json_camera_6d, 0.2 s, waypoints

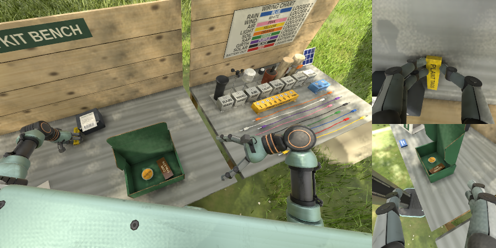R 135 118 536, -74 35 57, 4 -83 56, 126, tips 0 -74 146, 12 74 146, -12 73 147. L -625 95 829, -5 28 96, -93 33 -15, 22, tips 0 19 144, 12 -22 146, -12 -18 145. Base. Head 7 56. Camera 761, 0 -56 -83
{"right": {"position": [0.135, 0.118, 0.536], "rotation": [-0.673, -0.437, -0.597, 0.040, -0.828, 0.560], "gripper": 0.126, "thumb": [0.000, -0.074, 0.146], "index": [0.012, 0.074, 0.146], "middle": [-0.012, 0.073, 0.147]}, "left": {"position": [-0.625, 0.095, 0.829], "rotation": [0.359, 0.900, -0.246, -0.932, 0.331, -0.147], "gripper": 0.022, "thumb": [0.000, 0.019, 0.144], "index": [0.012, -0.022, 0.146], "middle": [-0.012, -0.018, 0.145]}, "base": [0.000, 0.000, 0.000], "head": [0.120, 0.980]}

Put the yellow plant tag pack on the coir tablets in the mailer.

{"right": {"position": [0.135, 0.118, 0.536], "rotation": [-0.673, -0.437, -0.597, 0.040, -0.827, 0.560], "gripper": 0.126, "thumb": [0.000, -0.074, 0.145], "index": [0.012, 0.074, 0.146], "middle": [-0.012, 0.073, 0.147]}, "left": {"position": [-0.626, 0.096, 0.828], "rotation": [0.360, 0.899, -0.249, -0.931, 0.332, -0.149], "gripper": 0.007, "thumb": [0.000, 0.003, 0.138], "index": [0.012, -0.007, 0.141], "middle": [-0.012, -0.008, 0.142]}, "base": [0.000, 0.000, 0.000], "head": [0.118, 0.980]}
